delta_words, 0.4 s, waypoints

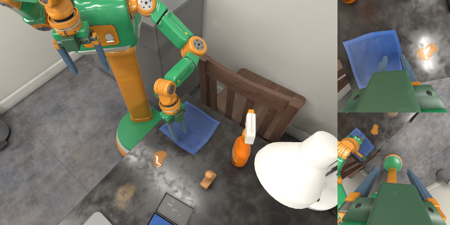R -265 467 477, 0 100 0, -100 0 -8, 80. L -24 779 422, 15 97 -19, -74 -1 -67, 37. Camera 1576, -7 83 55, 100 8 0

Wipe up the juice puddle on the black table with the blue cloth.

R right 0 tipaway 0 L right 1 down 21 tipaway 0
